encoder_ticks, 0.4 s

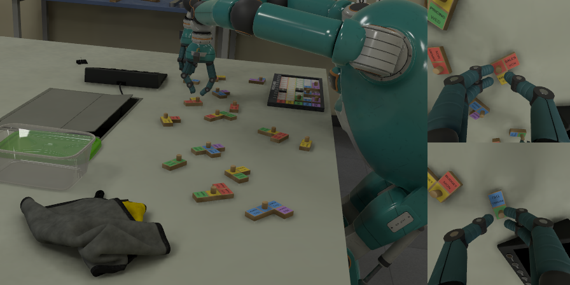R joints 110 68 -79 63 97 -86 -50, 643 -360 48, -1 0 -100, 35 94 0, 16, tips 0 -17 146, 12 16 147, -12 16 147. L joints 131 16 -93 53 -73 81 61, 565 -111 50, 0 1 -100, 100 -4 0, 16, tips 0 17 145, 12 -16 146, -12 -16 147. Torso joints 332. Base. Camera 270 1588 539, 13 -92 -36, -98 -16 7
3301,2822,1155,2760,3154,1068,1480,16,0,-17,146,12,16,147,-12,16,147,3534,2230,991,2655,1217,2970,2739,16,0,17,145,12,-16,146,-12,-16,147,332,0,0,2048

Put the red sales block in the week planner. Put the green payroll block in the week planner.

3295,2813,1155,2745,3151,1075,1472,8,0,-12,146,12,12,147,-12,12,147,3526,2223,989,2642,1214,2966,2733,9,0,13,145,12,-12,146,-12,-11,147,332,0,0,2048
